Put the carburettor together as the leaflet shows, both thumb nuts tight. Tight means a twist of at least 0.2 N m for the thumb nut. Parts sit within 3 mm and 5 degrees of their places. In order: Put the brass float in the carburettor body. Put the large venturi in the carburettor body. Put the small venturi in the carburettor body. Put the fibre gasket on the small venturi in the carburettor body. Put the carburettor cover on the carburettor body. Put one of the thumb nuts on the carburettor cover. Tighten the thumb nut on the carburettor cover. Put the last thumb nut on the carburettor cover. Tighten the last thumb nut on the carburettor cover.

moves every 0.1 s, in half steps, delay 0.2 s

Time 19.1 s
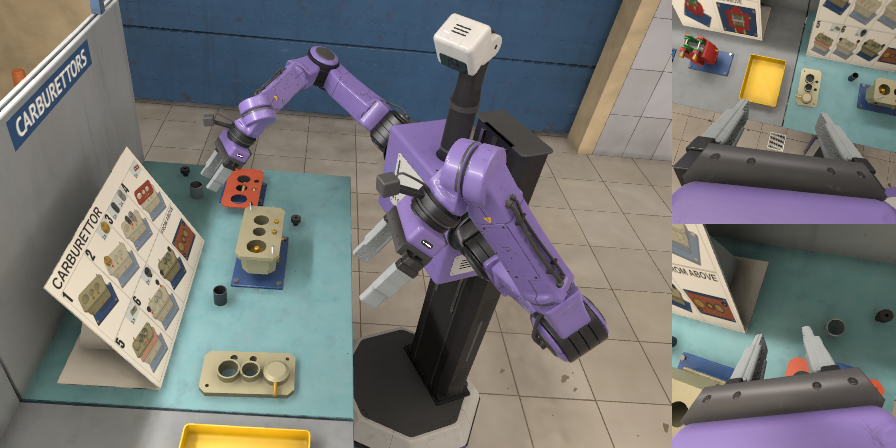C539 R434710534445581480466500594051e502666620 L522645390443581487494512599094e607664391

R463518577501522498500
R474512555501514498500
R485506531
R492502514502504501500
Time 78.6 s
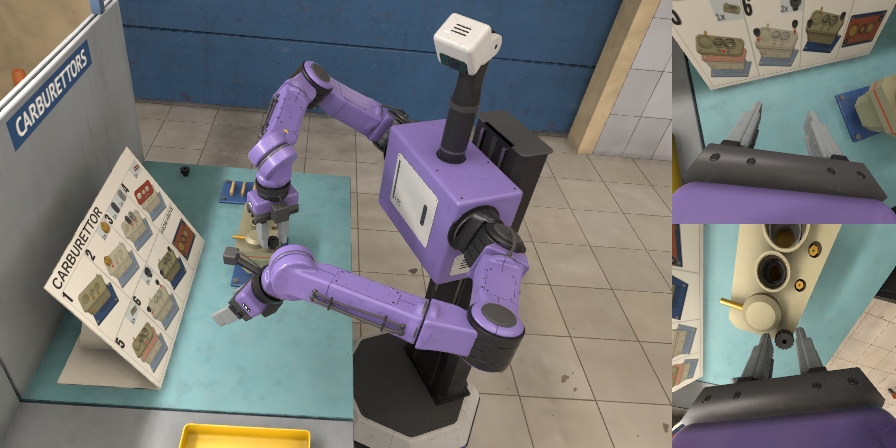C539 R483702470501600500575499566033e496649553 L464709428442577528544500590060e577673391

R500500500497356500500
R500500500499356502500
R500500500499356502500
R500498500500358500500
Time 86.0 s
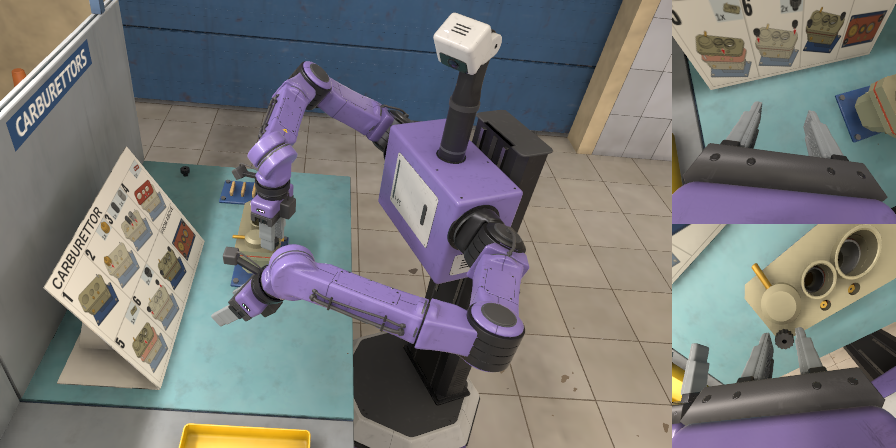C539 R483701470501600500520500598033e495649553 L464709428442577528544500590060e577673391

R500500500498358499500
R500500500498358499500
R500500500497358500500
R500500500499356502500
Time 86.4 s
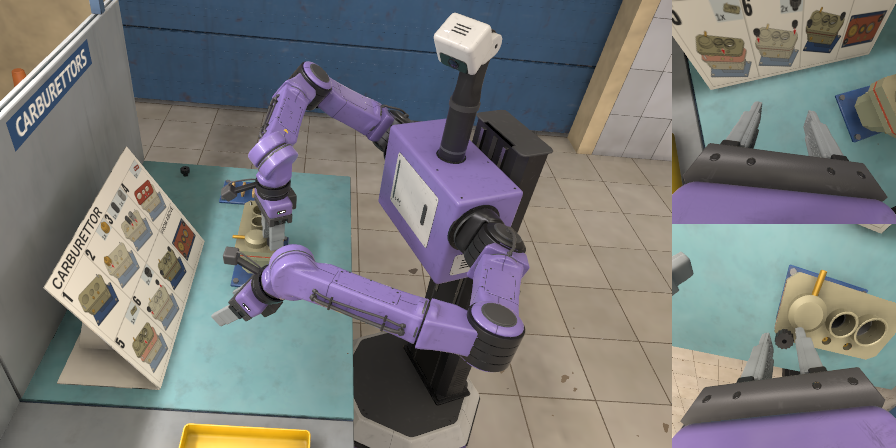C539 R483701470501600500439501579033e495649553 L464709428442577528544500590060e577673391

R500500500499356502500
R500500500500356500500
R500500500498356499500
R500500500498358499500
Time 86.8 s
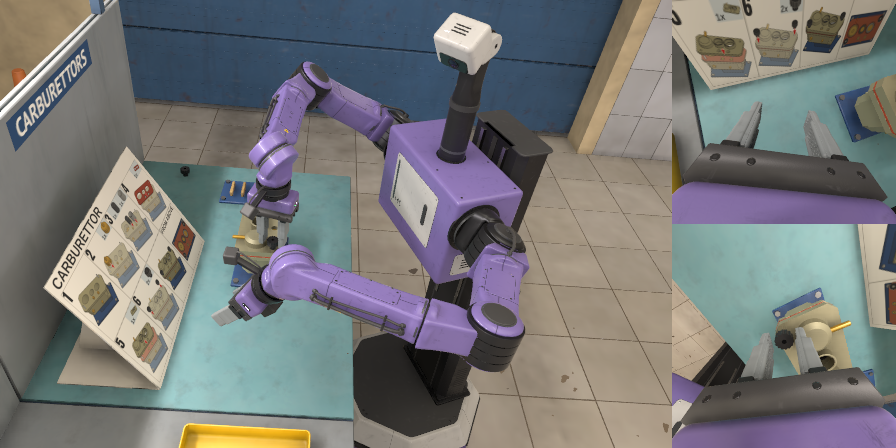C539 R483701470500600500400500506033e495649553 L464709428442577528544500590060e577673391

R502500501498358499500
R500498503500358500500
R499498502500356500500
R500498500500356500500
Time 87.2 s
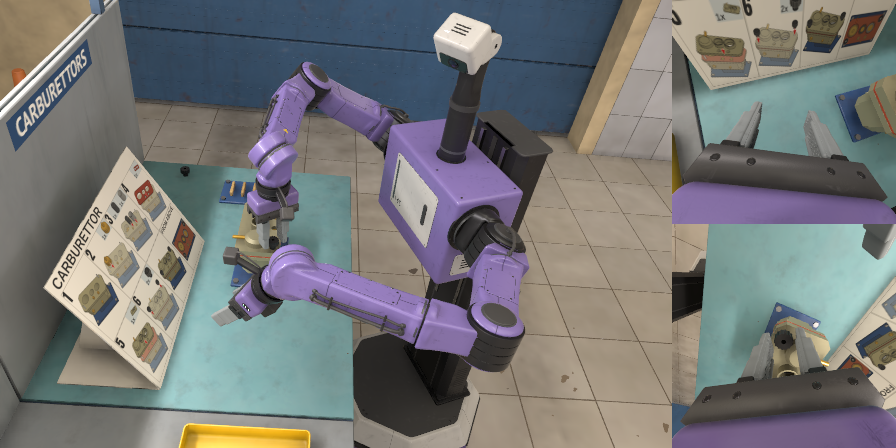C539 R483701470501600500430501429033e495650553 L464709428442577528544500590060e577673391

R500500500498356499500
R500502500498356499500
R500500500497360500500
R500500500499382502500
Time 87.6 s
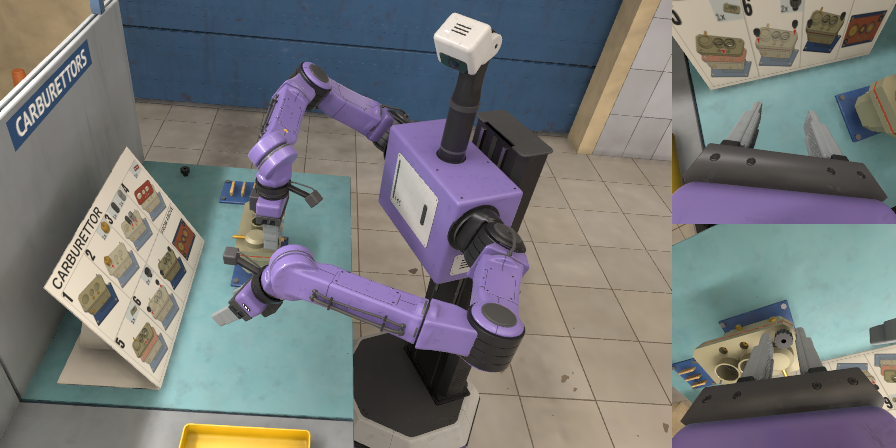C539 R483701470501600500509500400033e495650553 L464709428442577528544500590060e577673391

R500500500500410500480
R500500500500456500500
R500500500500500500500
R500500500500558500500
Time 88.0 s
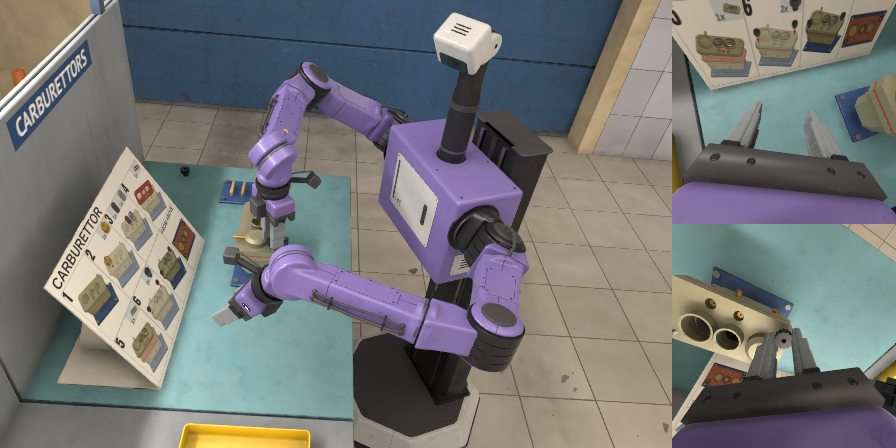C539 R483701470501600500563499422024e495650553 L464709428442577528544500590060e577673391

R500500500500604500500
R500500500500634500500
R500500500502642501500
R500500500503644500500
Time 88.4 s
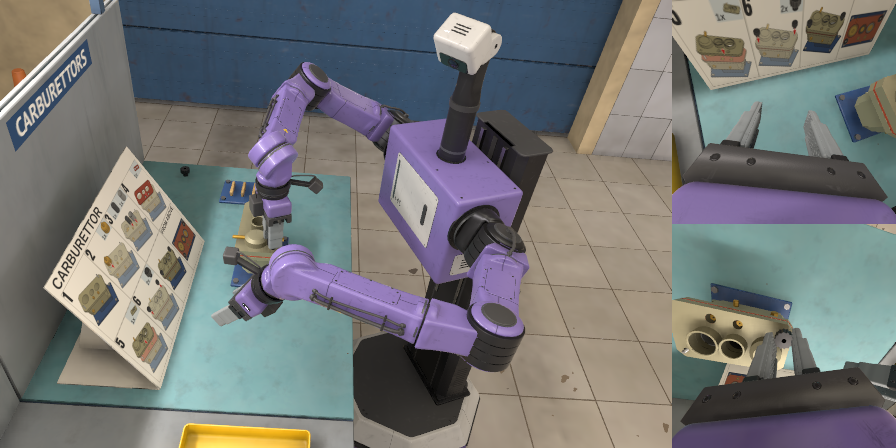C539 R483701470501600499519499402024e495650554 L464709429442577528544500590060e577673391

R500500500503644500500e505494496
R500500500501646498500
R500500500502646501500
R500500500503646500500
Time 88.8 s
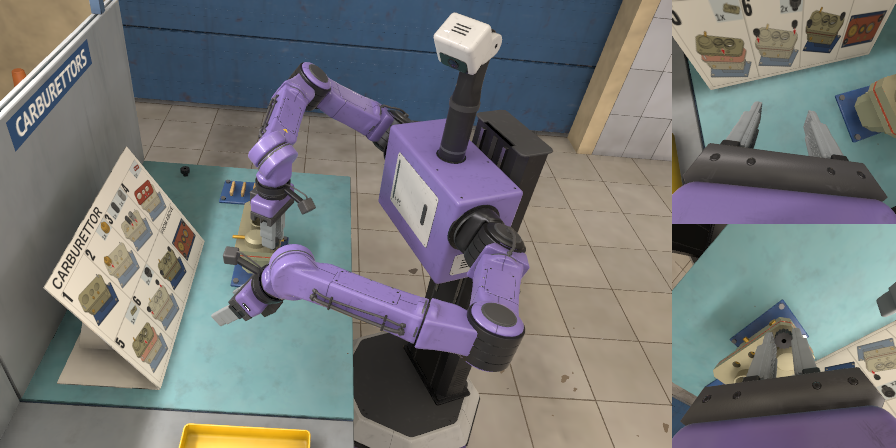C539 R483701470501600500438500421024e495650553 L465709429442577528544500590060e577673391

R501500498503644500500
R501500498501644498500
R501500498500644500500
R500500500500644500500
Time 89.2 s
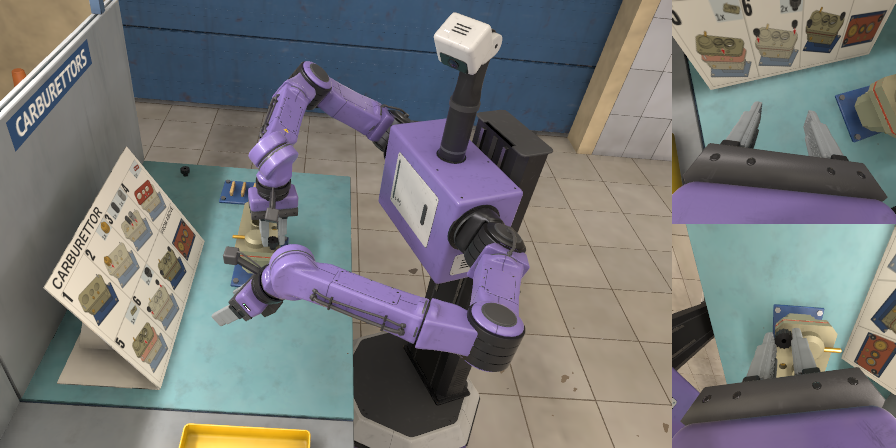C539 R483701470501600500400501496024e495649553 L465709429442577528544500590060e577673391

R500498500500644500500
R500498500500646500500
R500498500501646498500
R500498500501646498500
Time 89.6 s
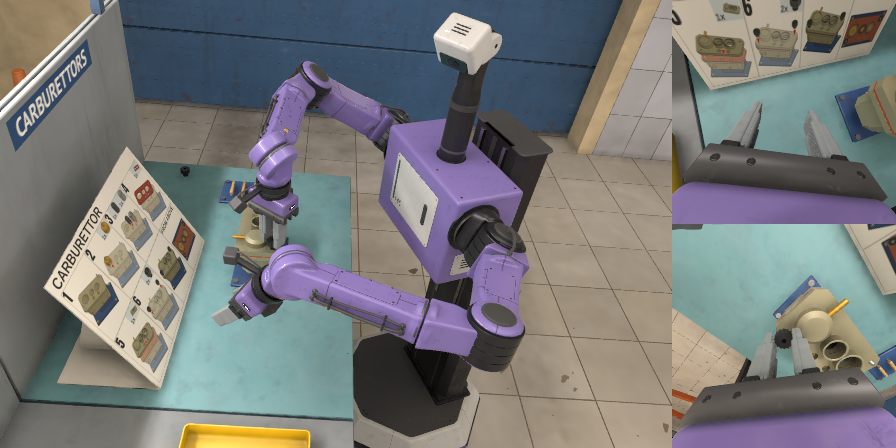C539 R483702470501600500432501574024e495649554 L464709428442577528544500590060e577673391

R500498500501644498500
R500498500502644501500e507494497
R500498500502644501500
R500498500503646500500
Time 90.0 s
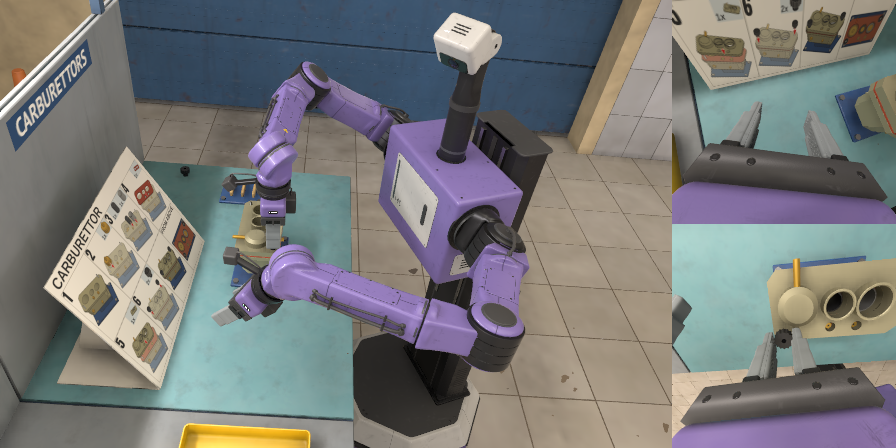C539 R483702470501600499512500599024e495650554 L464709428442577528544500590060e577673391

R500498500503646500500
R500498500503646500500
R500498500503644500500
R500498500501644498500
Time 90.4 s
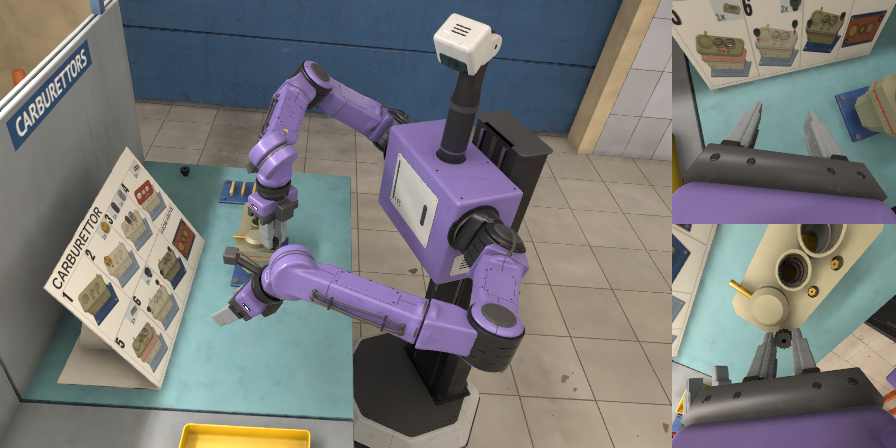C539 R483702470501600500584500555024e496649553 L464709428442577528544500590060e577674391

R500498500501640498500
R500498500500620500500
R500498500501592498500
R500498500500554500500
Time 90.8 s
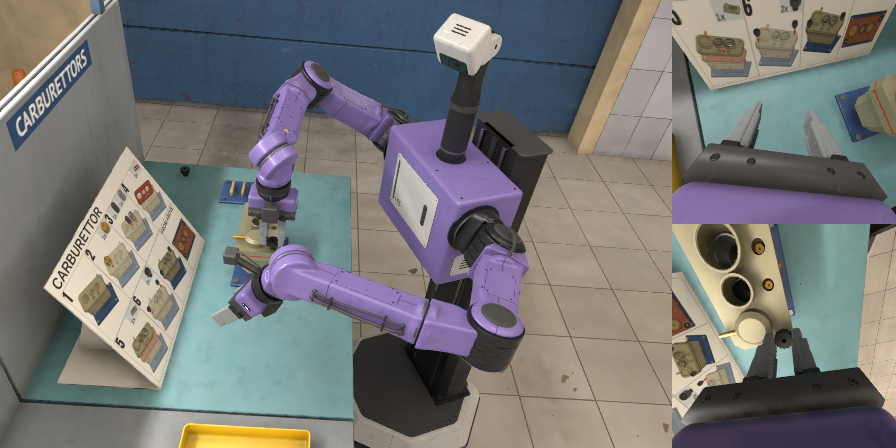C539 R483702470501600500597499475024e496649553 L464709428442577528544500590060e577674391

R500498500500526500500
hold
hold
hold
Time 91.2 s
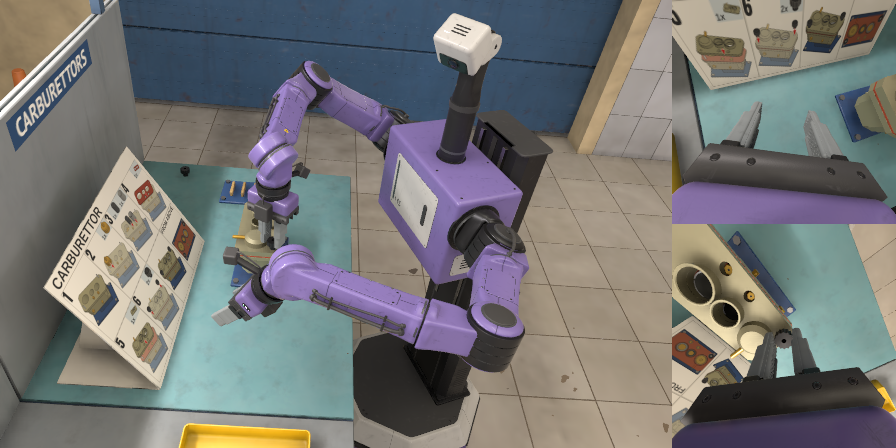C539 R483702470501600500588499453024e496649553 L464709428442577528544500590060e577674391

R500498500500484500510
R500498500500464500509
R502500501500424500500
R502500501500392500500
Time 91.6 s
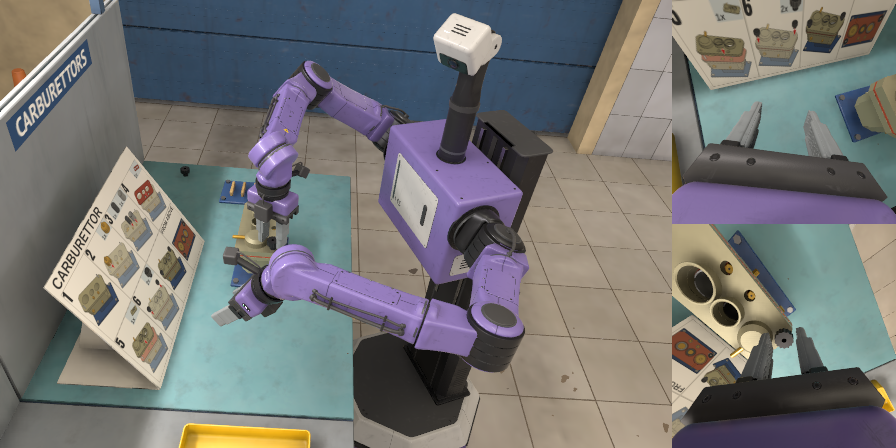C539 R482701470501600500591499460033e496649553 L464709428442577528544500590060e577674391

R500500500498368499500
R500500500498360499500
R500500500498358499500
R500500500499358502500
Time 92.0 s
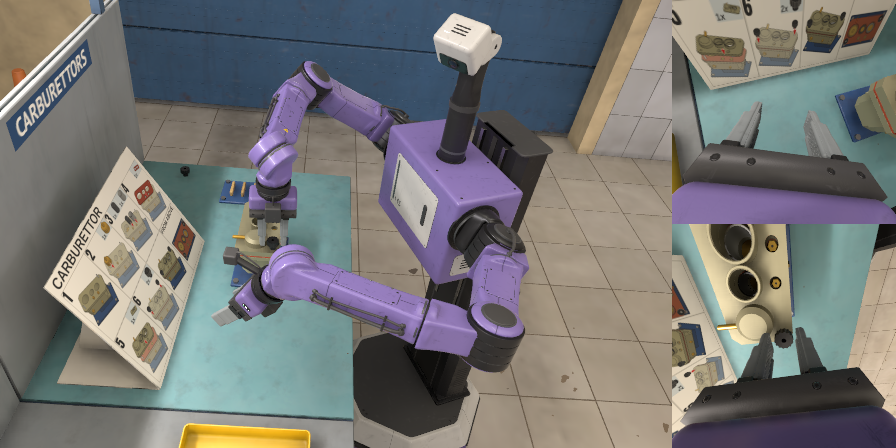C539 R483701470501600500596499528033e495649553 L464709428442577528544500590060e577674391

R500500500499358502500
R500500500499358502500
R500500500500358500500
R500500500500358500500
